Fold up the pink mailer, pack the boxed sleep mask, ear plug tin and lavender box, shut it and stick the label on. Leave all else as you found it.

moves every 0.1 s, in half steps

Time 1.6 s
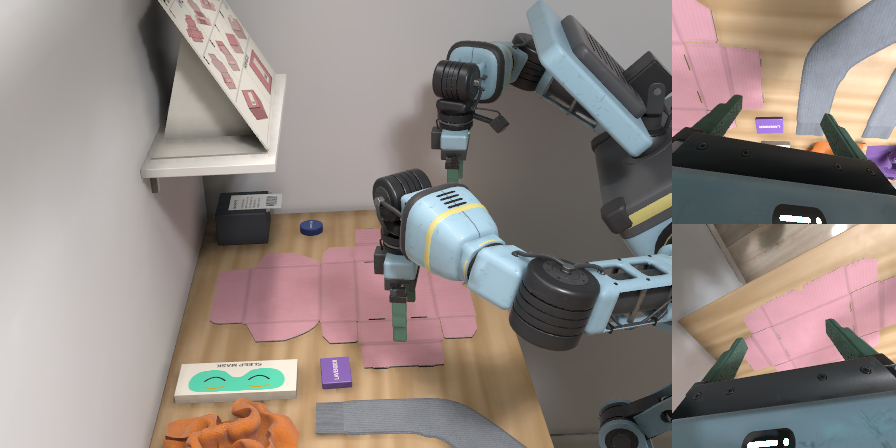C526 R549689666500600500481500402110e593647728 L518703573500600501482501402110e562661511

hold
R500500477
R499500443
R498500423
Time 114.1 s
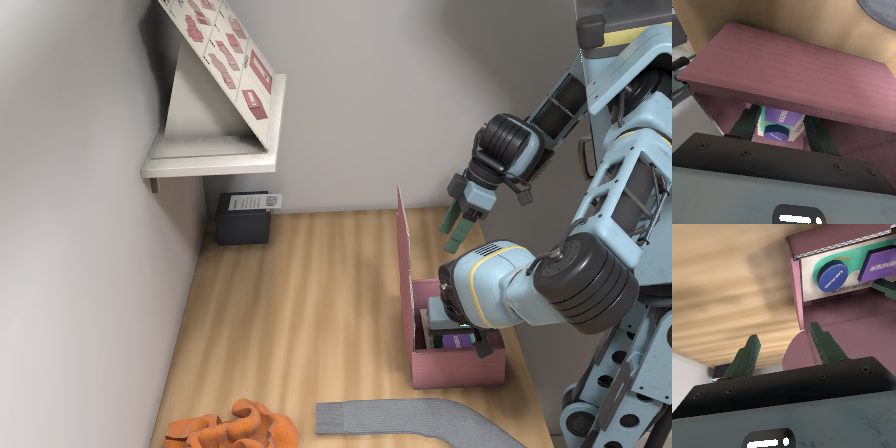C526 R541702637453588499502500400070e589689702 L541727589499588547400500499059e569646499

L499452498
L499438498
L499436498
L499442498
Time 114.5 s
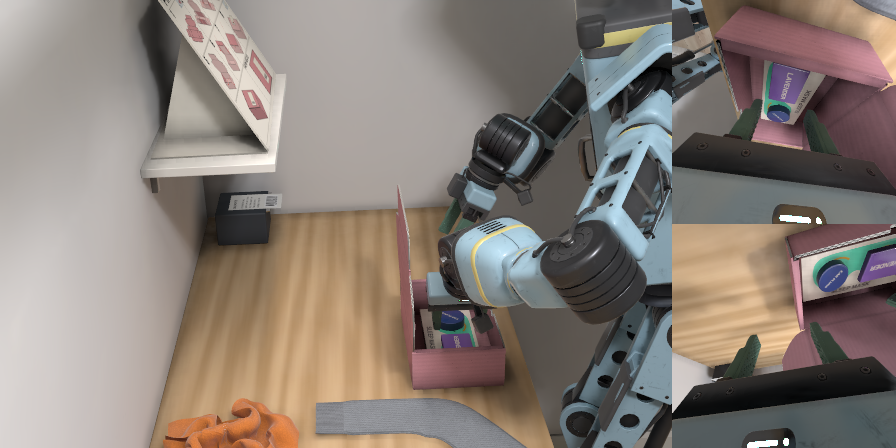C526 R541702637453588499502499400070e589689702 L541716589499588547400499498059e570641496

L500460500
L500484500
L500496500
hold
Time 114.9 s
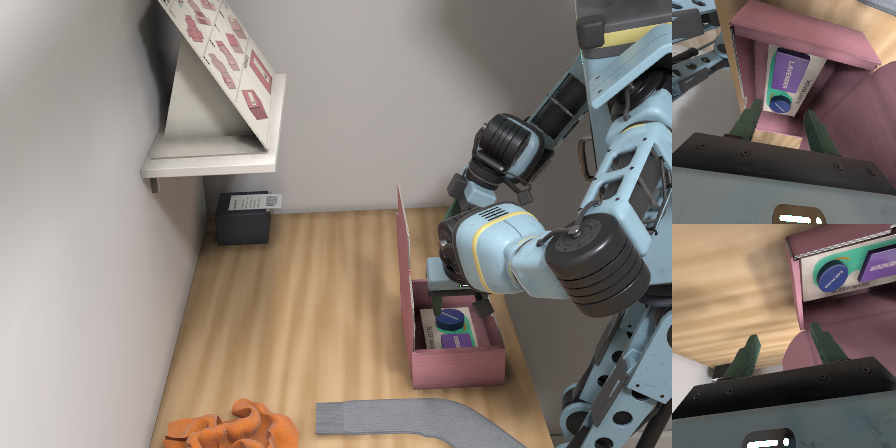C526 R541702637453588499502499400070e589689702 L541710589499588547400500498059e570638495

hold
B499502501
B496505503
B491510506
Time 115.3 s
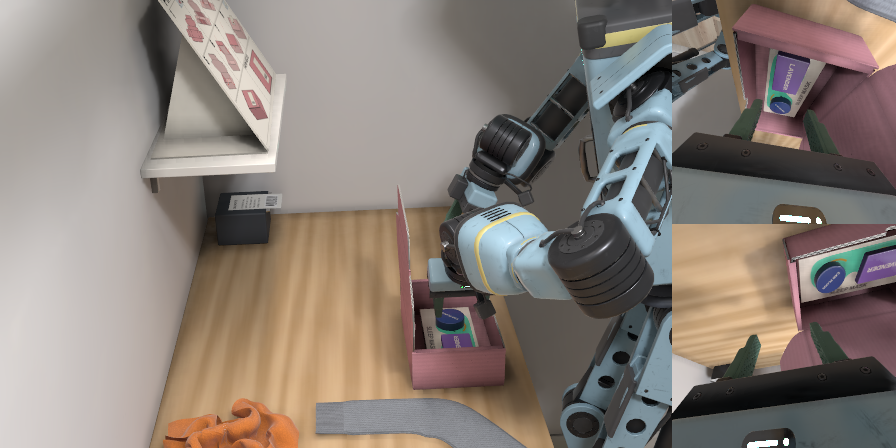C526 R542702635453588498502499400070e590689701 L541709587499588547400500498059e571638494

B487516509
B483521512
B479525515
B476528517
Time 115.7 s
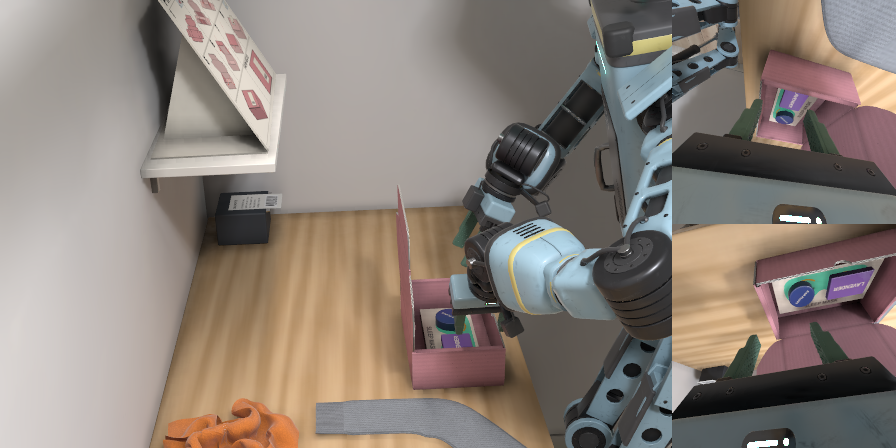C526 R548702621453588497506499400070e592689690 L549710572497588547400500494059e582638482

B474531519
B471534520
B470535521
B470535521
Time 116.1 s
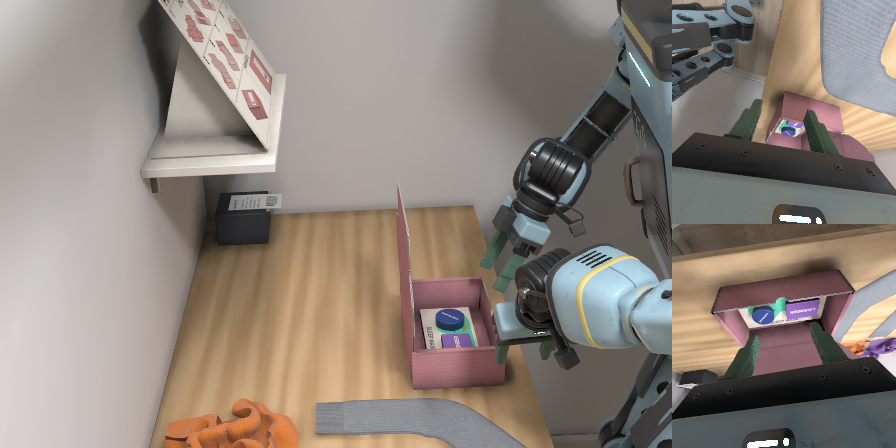C526 R558702598454588494513500401070e598689671 L563710550494588547401500488059e600638463

B471535521
L500500503 B472534520
B473532519
B475529518
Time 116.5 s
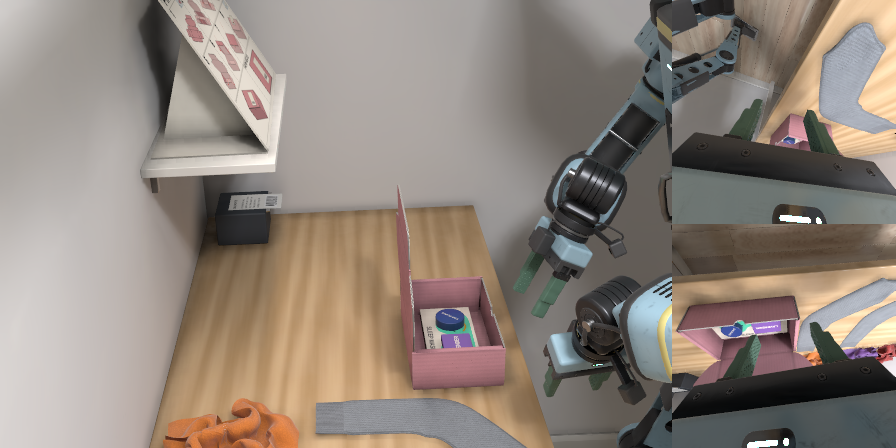C526 R569702578454588491519500402070e605689652 L577710530491588547402500482059e620639445

B479525516
B483521513
R497500502500500500500 B486517510
B490512507
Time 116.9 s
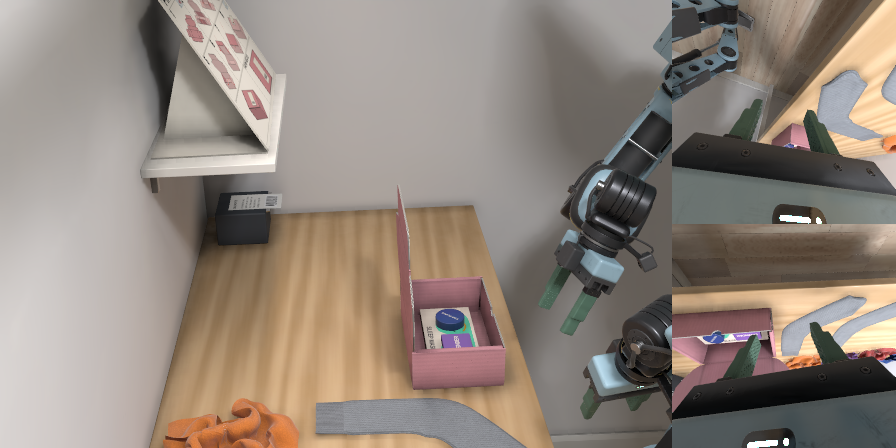C526 R576702565454588489522500402070e610689640 L586710518489588546402500478059e633639433

B495506503
hold
hold
hold
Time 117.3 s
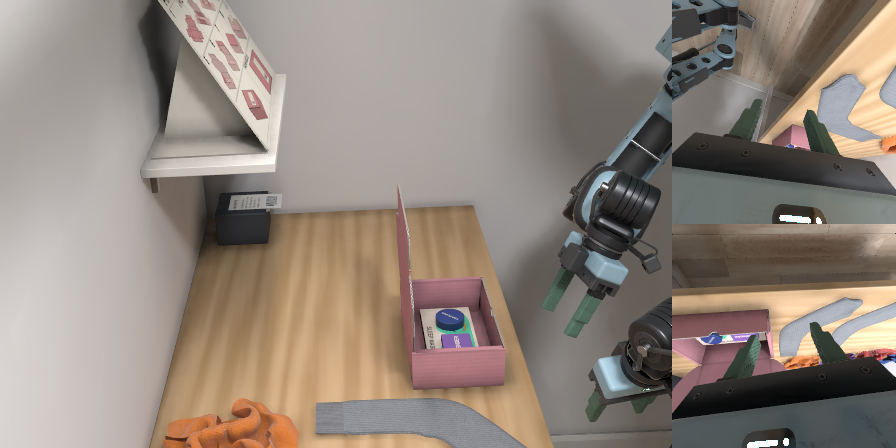C526 R577702565454588489522500403070e611689638 L586710517489588546402500478059e635639432

hold
hold
R477492526500490503460 L469488516500500500477
R449484552498480504500 L436476535499502498500
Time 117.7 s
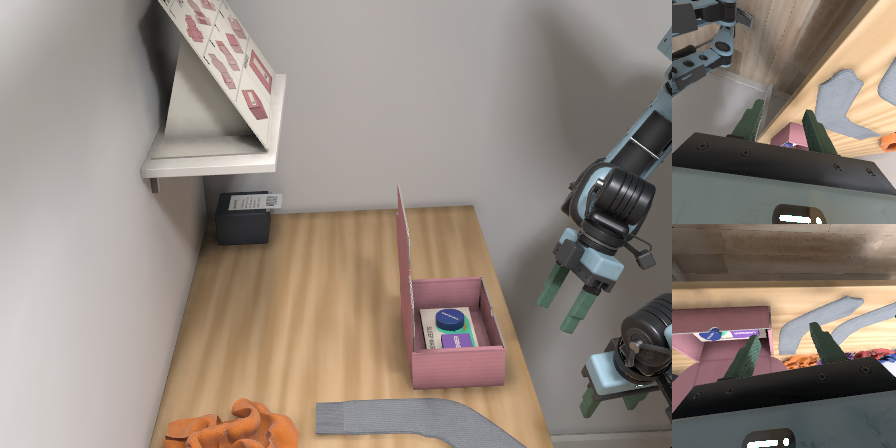C526 R574700568454588487527500404062e610688641 L582708519489588546402500478048e633640433

R429478572496474505500 L413468547496504498500
R422474583496470508500 L404460552
R420472587496468508500 L402454553499504498500
R422472586498468507500 L404448552499504498500
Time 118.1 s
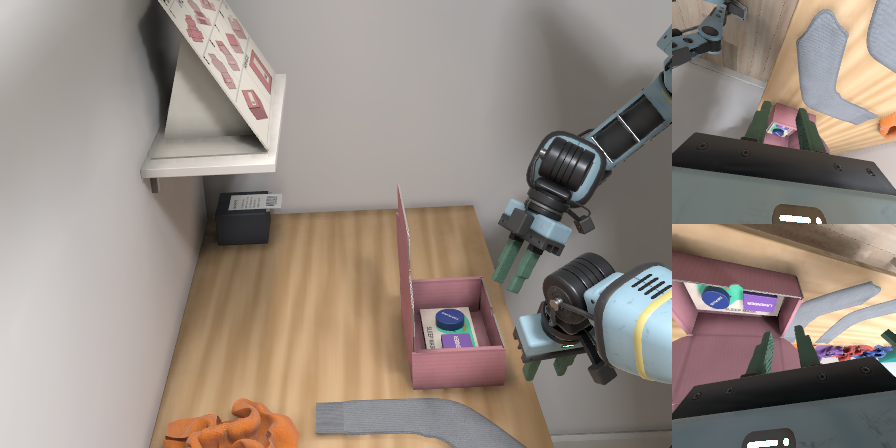C526 R559696583454585476546500411030e607681663 L564700529492589545402501481036e615645443

R424472584496466505500 L408440551499506498500e417492562
R426470588495464504500 L412432550502506499500e421480561
R433468593497462502500 L416426552502508499500
R445468596497460500500 L424424556500508500500
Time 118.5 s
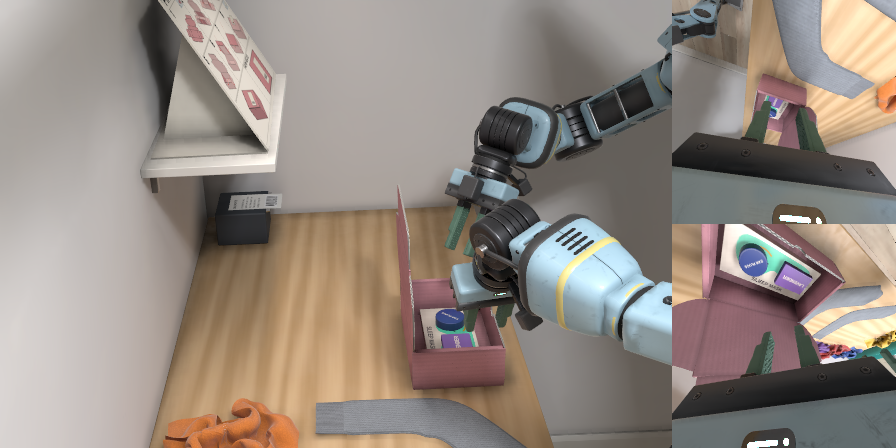C526 R541688605461583460571499429030e608669682 L542683541496589546401503487036e597642457

R457466601499454496500 L429422565501508502500
R467466604498448494500 L434428571502508503500
R463466602497448500500 L437434579501508504500
R452470598498450507500 L440440586501508504500
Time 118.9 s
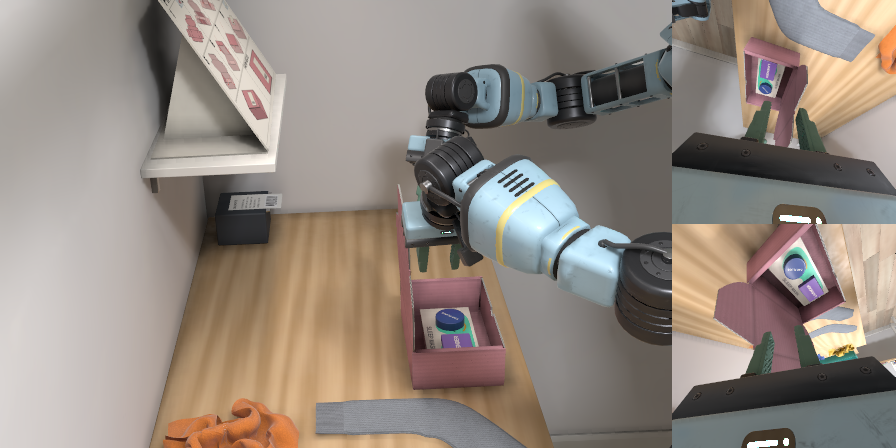C526 R532680628479583448592498460030e608657693 L528667558498588547400501493036e583636475

R446482590499452511500 L453454592502508503500
R444494584499452511500 L462468595504508502500e469470597
R451518564499456506500 L474486591504506502500
R462544539500462497500 L485500582504504502500
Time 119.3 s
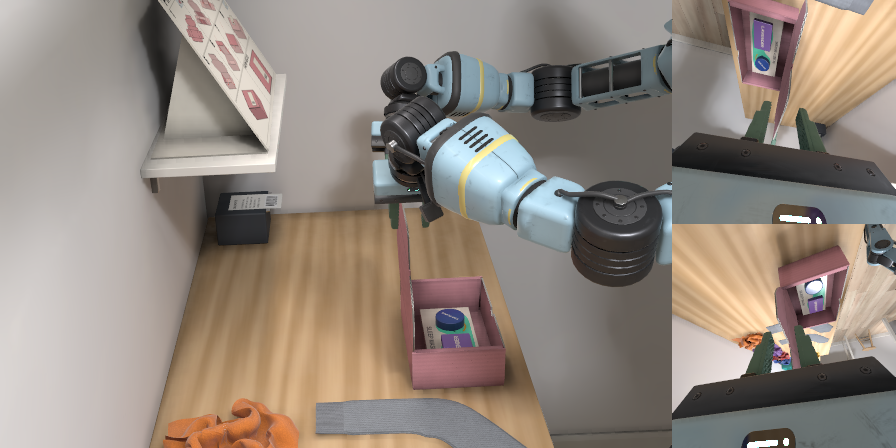C526 R520681644494581441600502493030e600651688 L520661578500587549400500499036e575629497

R479544516504476495500 L495510552
R492520503503490498500 L497504520
hold
L502500499
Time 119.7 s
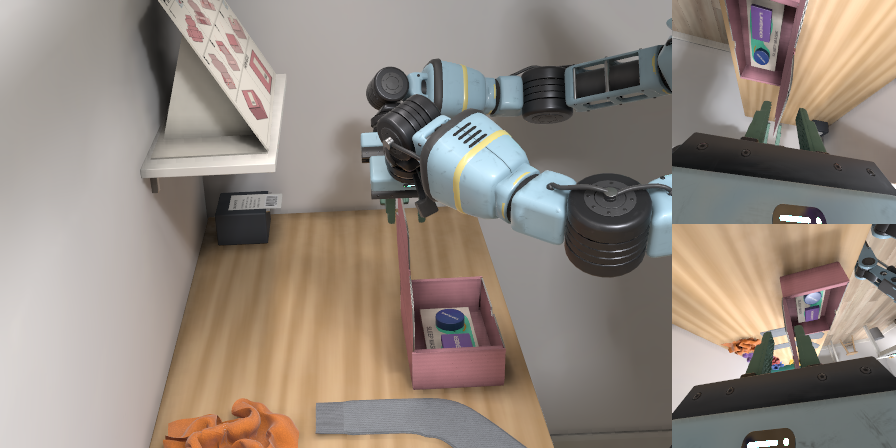C526 R519685645501581442600500501030e595650683 L520662583499587550400500499036e575629503

hold
hold
hold
hold
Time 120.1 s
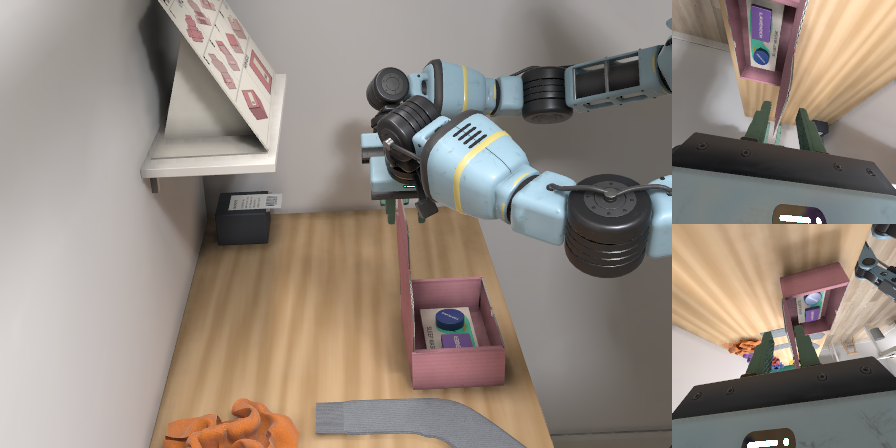C526 R519686645500582442600500501030e595650683 L520663583499587550400500499036e575630503

L499514506502498499500
L498528514500498497500
L497536520
L499534521
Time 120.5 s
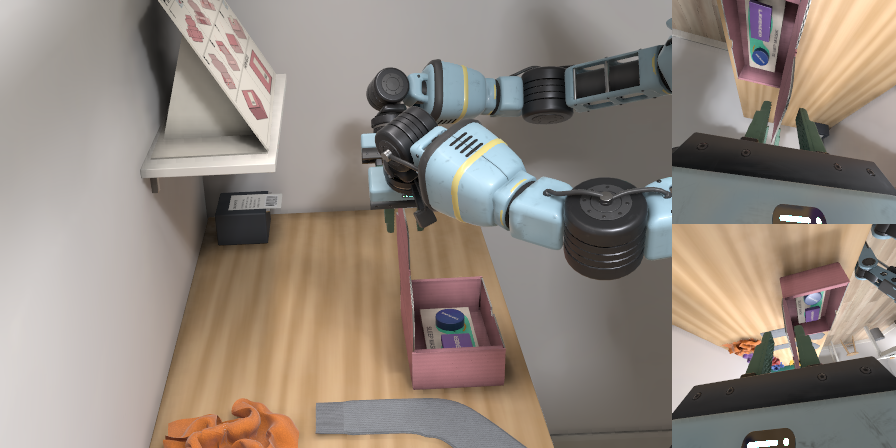C526 R519686645500582442600500501030e595650683 L519667585500586550400501498036e575632506

L500536520
L500534520
L499520511
L501506504
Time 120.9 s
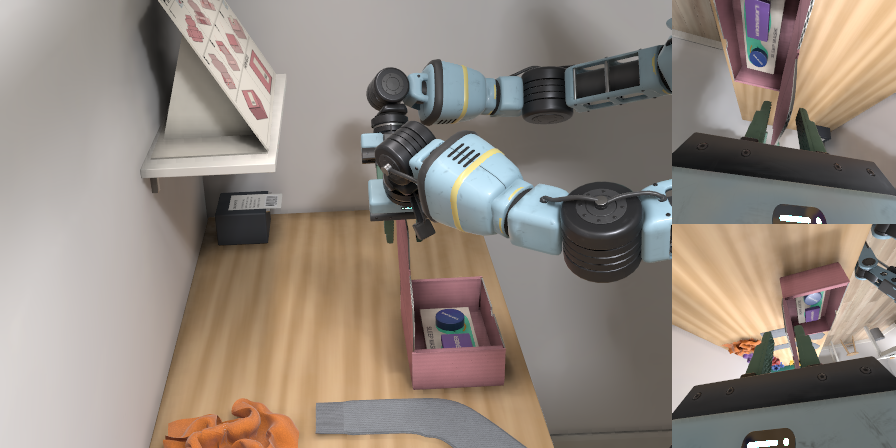C526 R519686645500582442600500501030e595650683 L519674589500587550400501498036e575635509

hold
hold
hold
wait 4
R498500501
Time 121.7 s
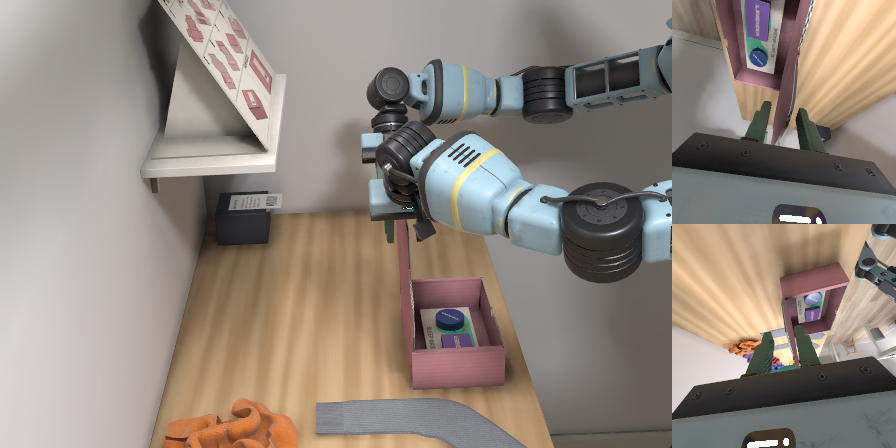C526 R519686645500582442600500501030e595650683 L519674589500587550400501498036e575635509

hold
R500500500
hold
L500500500500500500464
hold
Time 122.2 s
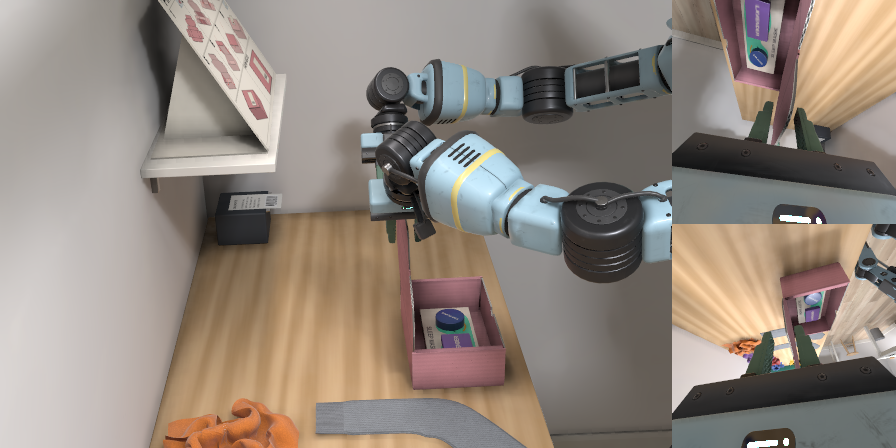C526 R519686645500582442600500501030e595650683 L519674589500587550400501498023e575635509

hold
hold
hold
hold
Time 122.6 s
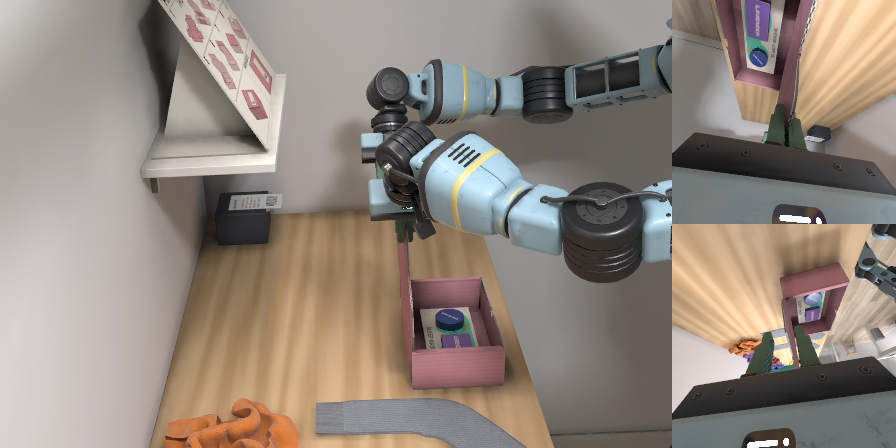C526 R519686645500582442600500501030e595650683 L519674589500587550400501498002e575635509

L501502502500500510500
L504504502500500526500
L508506501499500541500e505508441
L513510500500500553500
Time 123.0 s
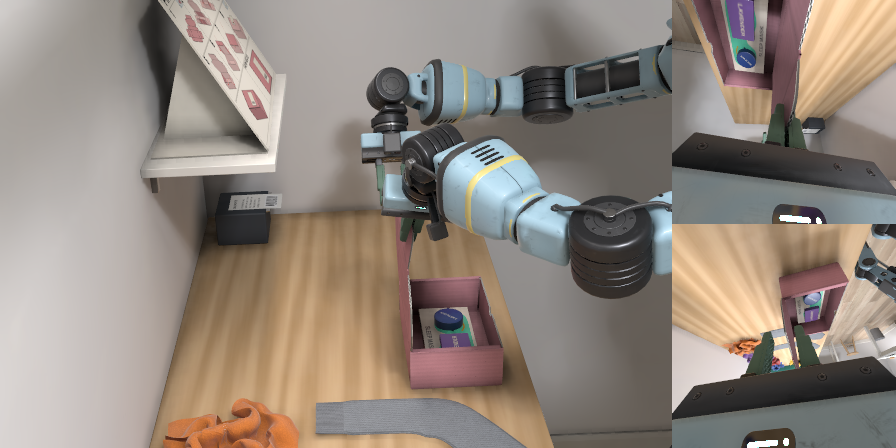C526 R519686645500582442600500501030e595650683 L521674589480584550402478498002e576636502

L513514500500500558500
L511516501499500561500
L510518503501502560500
L510520503500502558500
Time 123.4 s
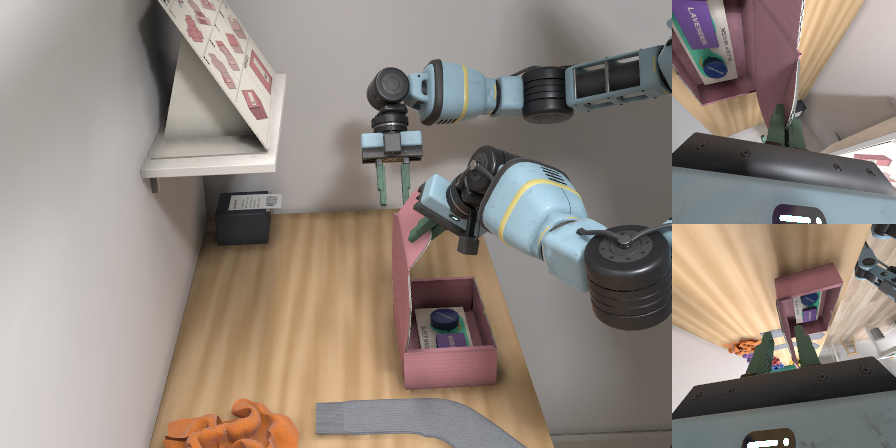C526 R519686645500582442600500501030e595650683 L523676589444567548422437498002e579641491

L508520501500502558500
L507520502501502557500
L505520504500502556500
L505520504500502556500
